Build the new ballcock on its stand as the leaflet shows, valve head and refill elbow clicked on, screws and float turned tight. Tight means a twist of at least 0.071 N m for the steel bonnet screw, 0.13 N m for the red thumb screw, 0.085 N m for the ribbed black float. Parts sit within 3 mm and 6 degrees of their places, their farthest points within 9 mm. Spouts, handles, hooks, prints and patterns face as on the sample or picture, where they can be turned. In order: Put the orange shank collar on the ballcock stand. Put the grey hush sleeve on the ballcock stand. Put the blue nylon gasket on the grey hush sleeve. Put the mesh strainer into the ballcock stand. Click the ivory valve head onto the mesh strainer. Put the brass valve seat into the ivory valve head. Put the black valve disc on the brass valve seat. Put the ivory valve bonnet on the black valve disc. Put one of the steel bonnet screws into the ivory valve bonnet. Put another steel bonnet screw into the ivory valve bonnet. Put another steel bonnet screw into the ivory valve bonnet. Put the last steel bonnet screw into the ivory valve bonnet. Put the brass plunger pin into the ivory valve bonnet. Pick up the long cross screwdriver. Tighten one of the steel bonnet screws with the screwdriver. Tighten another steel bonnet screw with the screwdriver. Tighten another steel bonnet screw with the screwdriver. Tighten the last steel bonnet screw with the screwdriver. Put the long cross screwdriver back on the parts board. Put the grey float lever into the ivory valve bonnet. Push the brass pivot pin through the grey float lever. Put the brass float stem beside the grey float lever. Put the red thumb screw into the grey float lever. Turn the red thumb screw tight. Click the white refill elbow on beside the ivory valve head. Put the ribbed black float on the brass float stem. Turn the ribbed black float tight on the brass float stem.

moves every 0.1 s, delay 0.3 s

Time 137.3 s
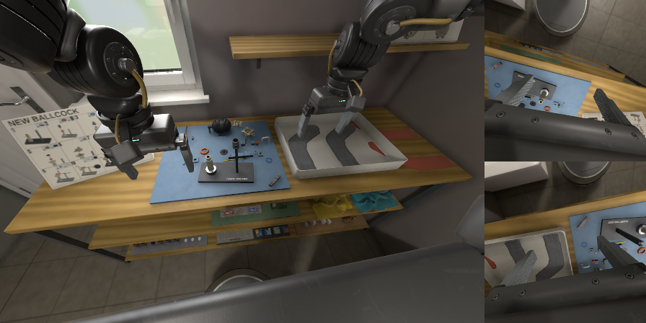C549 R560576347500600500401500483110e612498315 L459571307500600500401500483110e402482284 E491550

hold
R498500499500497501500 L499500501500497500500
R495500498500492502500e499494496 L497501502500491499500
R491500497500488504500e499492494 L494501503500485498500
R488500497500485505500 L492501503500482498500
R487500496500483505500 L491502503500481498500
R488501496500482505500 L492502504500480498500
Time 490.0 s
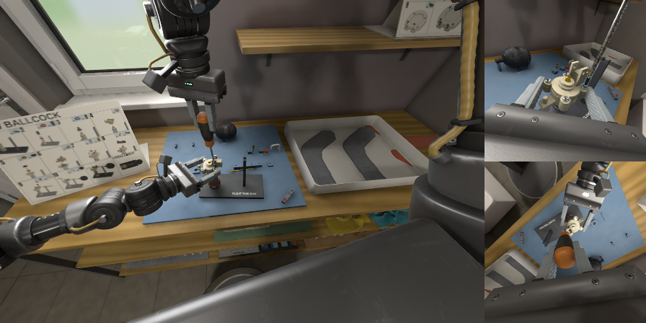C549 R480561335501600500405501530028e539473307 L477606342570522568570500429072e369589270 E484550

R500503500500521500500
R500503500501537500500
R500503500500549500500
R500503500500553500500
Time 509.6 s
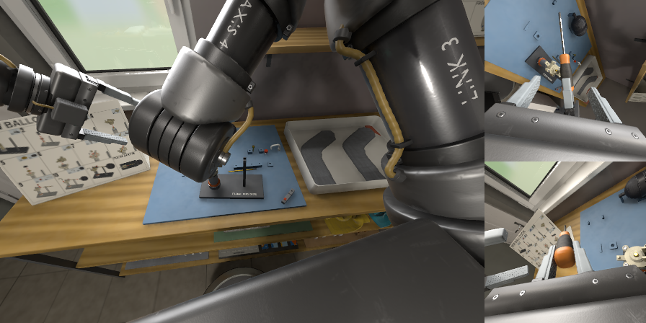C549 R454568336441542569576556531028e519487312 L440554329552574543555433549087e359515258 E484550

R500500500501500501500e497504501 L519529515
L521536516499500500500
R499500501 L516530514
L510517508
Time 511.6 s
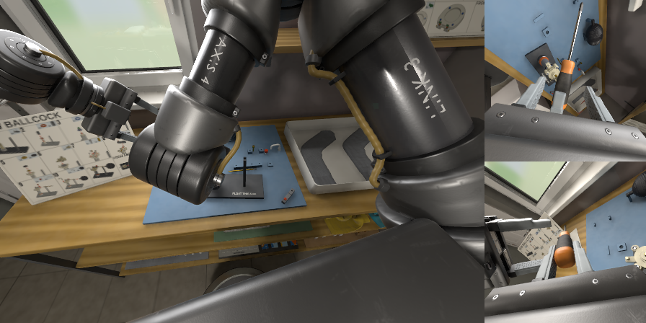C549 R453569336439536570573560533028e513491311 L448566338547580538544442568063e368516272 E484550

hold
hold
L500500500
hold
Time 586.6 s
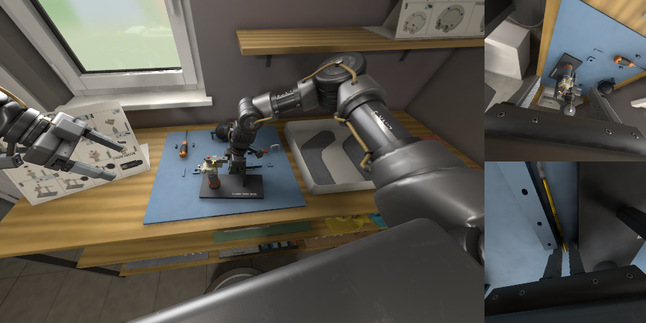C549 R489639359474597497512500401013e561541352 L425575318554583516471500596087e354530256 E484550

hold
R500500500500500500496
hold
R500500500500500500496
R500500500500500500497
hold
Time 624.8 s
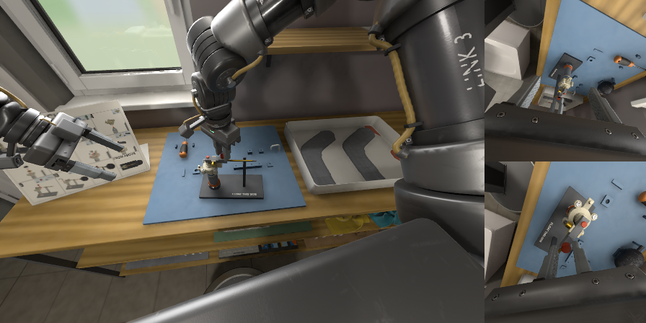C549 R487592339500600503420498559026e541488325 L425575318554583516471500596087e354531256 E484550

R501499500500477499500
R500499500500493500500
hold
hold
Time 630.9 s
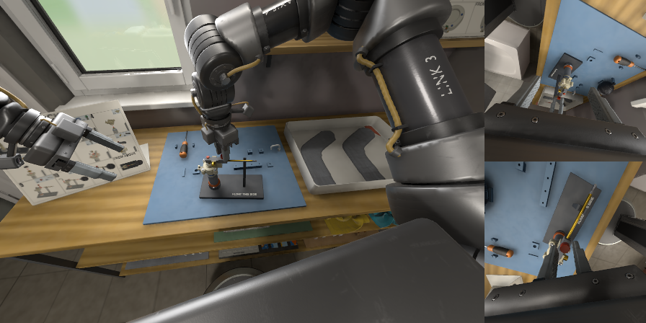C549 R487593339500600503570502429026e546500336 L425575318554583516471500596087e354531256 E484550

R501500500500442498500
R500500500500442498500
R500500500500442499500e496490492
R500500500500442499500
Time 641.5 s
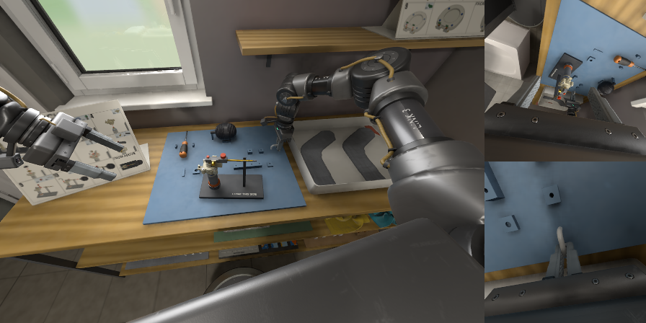C549 R546636392500600499487501599007e581539350 L425575318554583516471500596087e354530256 E484550

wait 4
R499490500
R497480499
R485478496
R470484492501501501500
R455491488
R447495486500502501500
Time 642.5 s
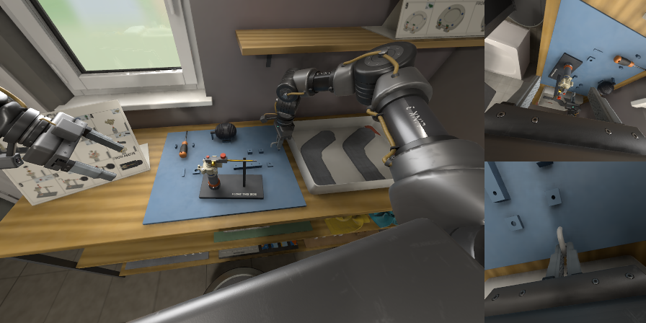C549 R543630392500600500487500599007e580535349 L425575318553583516471500596087e353530256 E484550

R443497485500502501500
R442497484500502502500
R443496483500502502500
R444496483500502502500
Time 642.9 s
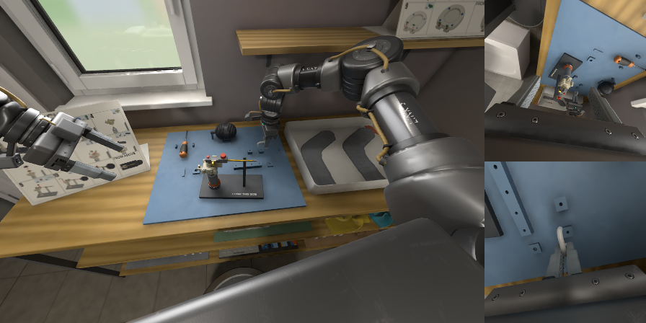C549 R523627386498600500489500599007e569534350 L425575318554583516471500596087e354530256 E484550

R443496483500502502500
R444495483500502502500
R444494482
R445493480500502502500
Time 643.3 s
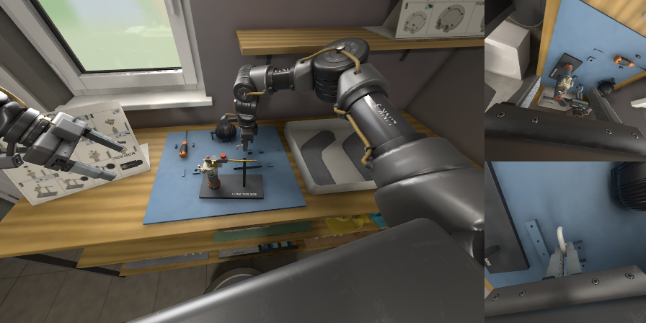C549 R502625380496600500492500600007e557535350 L425575318553583516471500596087e354530256 E484550

R446491478
R448489476500502502500
R452483472501502502500
R459477467501502502500
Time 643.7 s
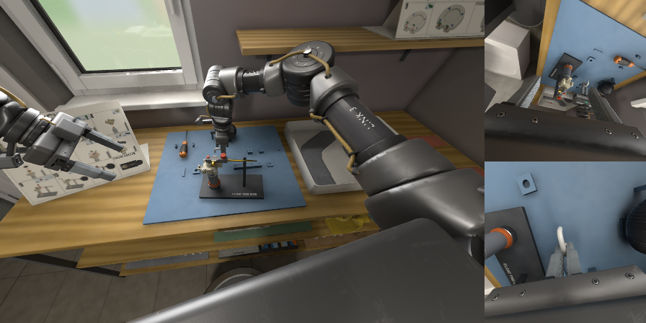C549 R477622371494600500495500600007e534535346 L425575318553583516471500596087e354530256 E484550

R474469463500501502500e488474489
R489463461500502502500e502465492
R504459461e515463496
R512460464499502502500e520463496
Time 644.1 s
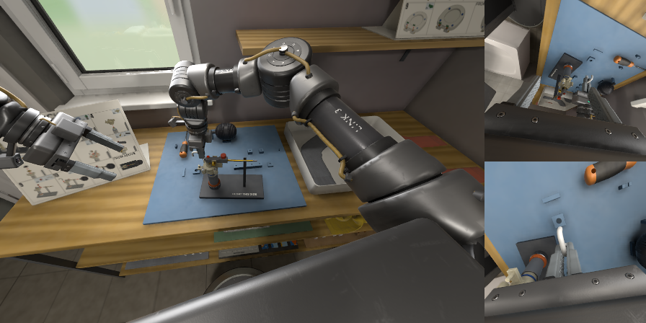C549 R460614357491600501497499600007e524530340 L425575318554583516471500596087e354530256 E484550

R514470472e519470497
R513485480
R507501489
R503511497
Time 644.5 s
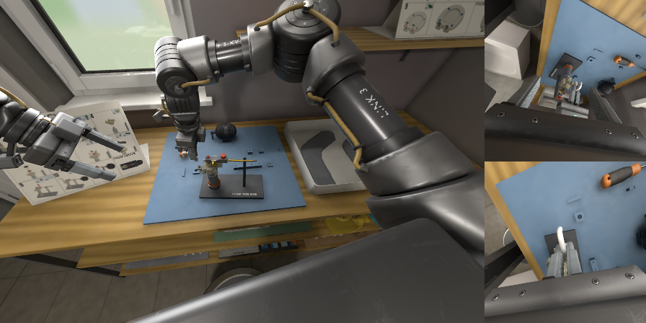C549 R462599344489599502500498600007e528518339 L425575318554583516471500596087e354530256 E484550

R500510500
R500504500
hold
hold
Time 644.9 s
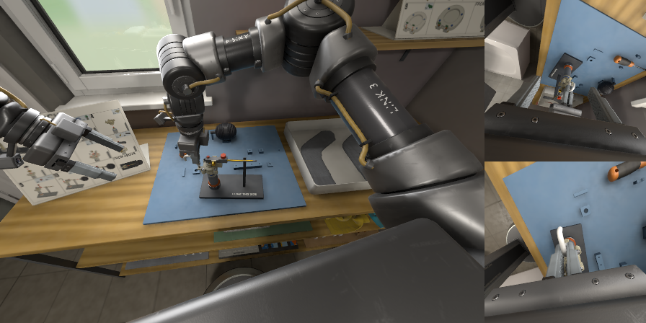C549 R464600340489599501500499600007e532516339 L425575318554583516471500596087e354531256 E484550

hold
hold
R500500500500501500500
R500501500499501499500
R500502500499501498500
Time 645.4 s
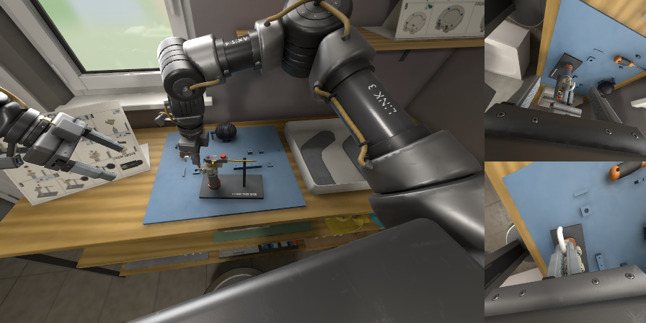C549 R464600340489599501500499600007e532516340 L425575318554583516471500596087e354531256 E484550

R500503500
R499502500
R500503500
R500505500
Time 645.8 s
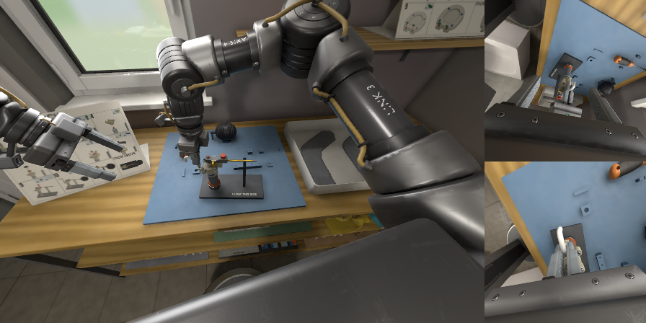C549 R464601340491600500501500600007e530516339 L425575318554583516471500596087e354531256 E484550

R500507500
R500506500
R500505500
R500503500
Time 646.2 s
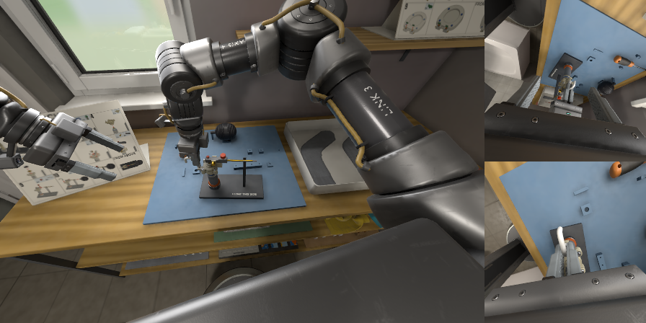C549 R464602340491600500501500600007e530517340 L425575318554583516471500596087e354531256 E484550

R500502500
hold
hold
R499503500500500497500
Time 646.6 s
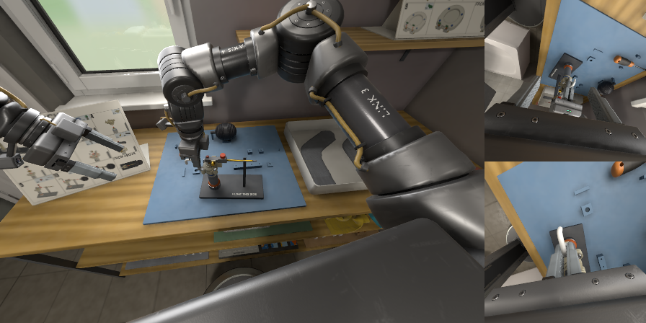C549 R464604340491600500501500600007e530518340 L425575318554583516471500596087e354531256 E484550

R499504500500499494500
R499503500
R500502500500500498500
hold
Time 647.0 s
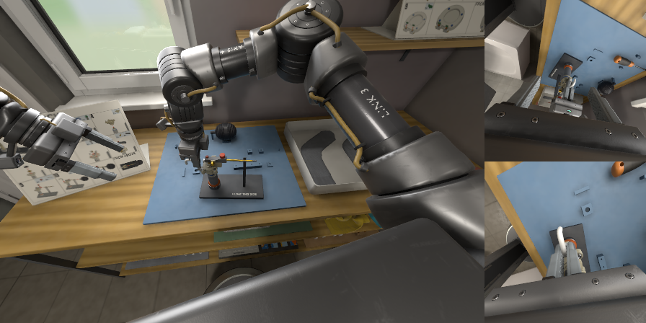C549 R464604340492600500501500600007e529518339 L425575318553583516471500596087e353531256 E484550

hold
R500502500
R500505500
R500508500
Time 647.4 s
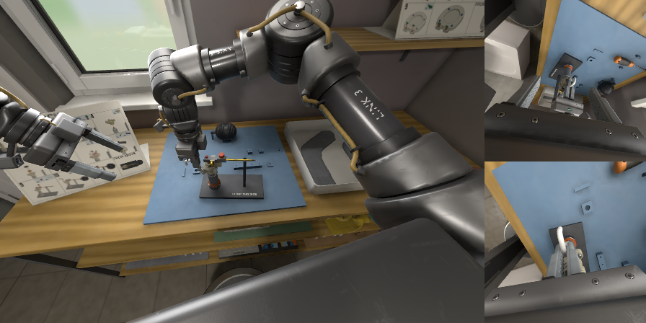C549 R464605340496600500501500600007e525518338 L425575318554583516471500596087e354531256 E484550

R500510500
R500513500
R501515500
R501517500
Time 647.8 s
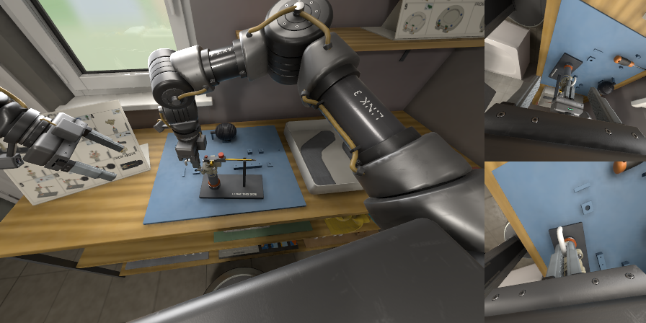C549 R463605341496600500501500600007e525518338 L425575318553583516471500596087e353531256 E484550

R501518501
R501518501
hold
hold
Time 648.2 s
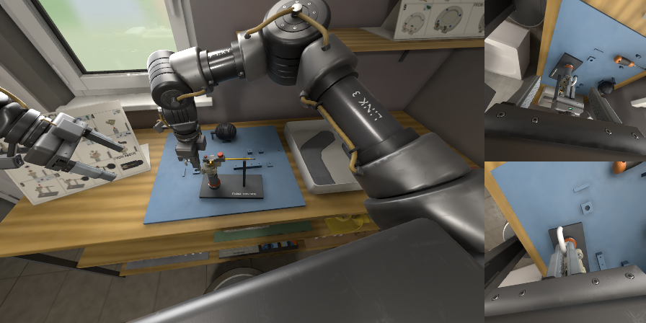C549 R463605341497600501501499600007e524519338 L425575318553583516471500596087e353531257 E484550

hold
R502518501
R502519501
R502520501
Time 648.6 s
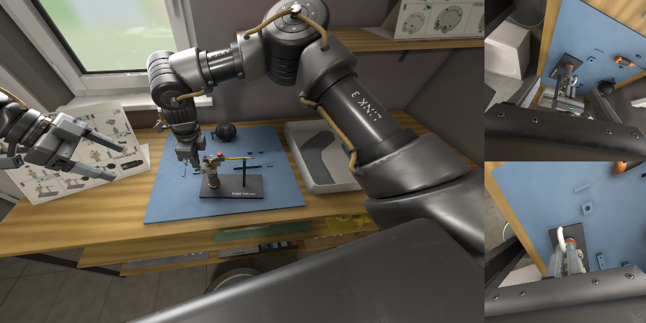C549 R463606341497600501501499600007e524519338 L425575318553583516471500596087e353531257 E484550

R502521501
hold
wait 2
R502512501
R502505501
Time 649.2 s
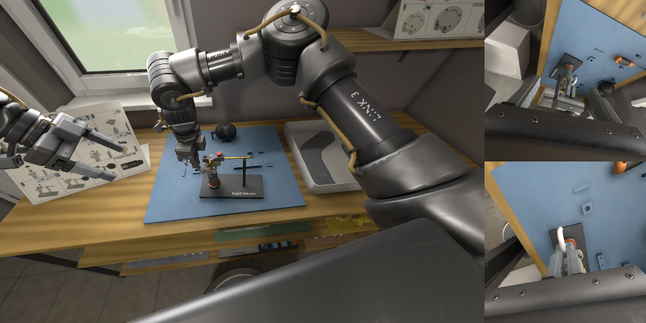C549 R463606341497600501501499600007e524519339 L425575318553583516471500596087e353531257 E484550

R502504501
R502504501
hold
hold
